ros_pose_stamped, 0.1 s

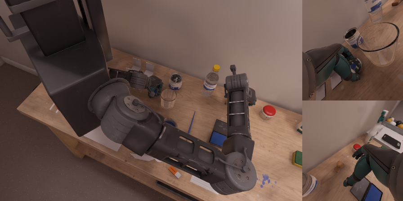R 593 -275 154, 8 32 -95, 78 -61 -14, 88, tips 15 -5 124, 21 99 125, 4 99 125, -13 99 122. L 350 45 22, 2 1 -100, -96 -28 -2, 63, tips 16 -10 124, 21 -88 125, 4 -88 125, -12 -83 122. Base. Camera -51 -496 979, 31 44 -84, 82 -57 0
right_pose: {position: {x: 0.5934, y: -0.2750, z: 0.1541}, orientation: {x: -0.892, y: -0.421, z: -0.105, w: 0.128}}
right_gripper: {position: 0.0884}
right_thumb: {thumb_x: 0.0152, thumb_y: -0.0047, thumb_z: 0.1242}
right_index: {index_x: 0.0209, index_y: 0.0986, index_z: 0.1254}
right_middle: {middle_x: 0.0043, middle_y: 0.0987, middle_z: 0.1253}
right_ring: {ring_x: -0.0125, ring_y: 0.0988, ring_z: 0.1219}
left_pose: {position: {x: 0.3495, y: 0.0454, z: 0.0219}, orientation: {x: -0.801, y: 0.599, z: -0.006, w: 0.010}}
left_gripper: {position: 0.0628}
left_thumb: {thumb_x: 0.0159, thumb_y: -0.0103, thumb_z: 0.1244}
left_index: {index_x: 0.0213, index_y: -0.0880, index_z: 0.1254}
left_middle: {middle_x: 0.0040, middle_y: -0.0883, middle_z: 0.1253}
left_ring: {ring_x: -0.0124, ring_y: -0.0826, ring_z: 0.1216}
base: {forward: 0.0000, left: 0.0000, turn_left: 0.000}

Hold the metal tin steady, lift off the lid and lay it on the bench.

right_pose: {position: {x: 0.6132, y: -0.3067, z: 0.1160}, orientation: {x: -0.921, y: -0.376, z: -0.064, w: 0.077}}
right_gripper: {position: 0.0886}
right_thumb: {thumb_x: 0.0151, thumb_y: -0.0052, thumb_z: 0.1241}
right_index: {index_x: 0.0209, index_y: 0.0992, index_z: 0.1254}
right_middle: {middle_x: 0.0043, middle_y: 0.0989, middle_z: 0.1253}
right_ring: {ring_x: -0.0126, ring_y: 0.0991, ring_z: 0.1218}
left_pose: {position: {x: 0.3495, y: 0.0452, z: 0.0219}, orientation: {x: -0.801, y: 0.599, z: -0.006, w: 0.009}}
left_gripper: {position: 0.0484}
left_thumb: {thumb_x: 0.0171, thumb_y: -0.0451, thumb_z: 0.1166}
left_index: {index_x: 0.0202, index_y: -0.0680, index_z: 0.1236}
left_middle: {middle_x: 0.0047, middle_y: -0.0742, middle_z: 0.1232}
left_ring: {ring_x: -0.0124, ring_y: -0.0830, ring_z: 0.1216}
base: {forward: -0.0001, left: 0.0001, turn_left: 0.000}
